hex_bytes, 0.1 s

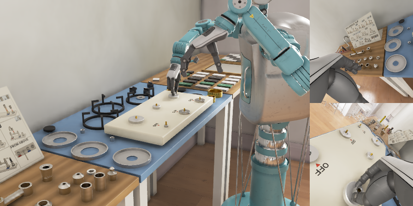R 84 553 1759, 1 100 0, -51 0 -86, 3, tips 14 33 124, 18 59 126, 6 44 68. L 140 287 1129, 0 100 0, 97 0 24, 96, tips 15 12 123, 21 -106 124, 4 -106 125. Base. Camera 628, -1 33 95, 100 2 0

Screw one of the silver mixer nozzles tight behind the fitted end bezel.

8008008008017F78F8FFF8017F180A7F980D8088008007F4800800800800800800000800800800800800800800800800800800800
